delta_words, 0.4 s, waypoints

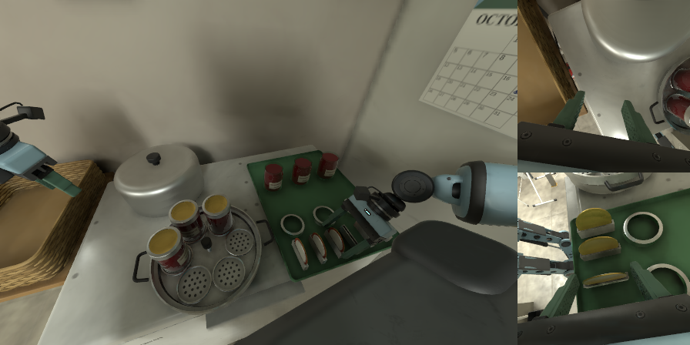R 207 450 233, -61 77 -18, -28 -1 96, 80. L -439 293 272, 4 99 17, 95 1 -31, 58. Base. Camera 496, 0 68 74, 100 0 0

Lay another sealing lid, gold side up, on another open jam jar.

R right 1 close 19 L right 0 B500500500
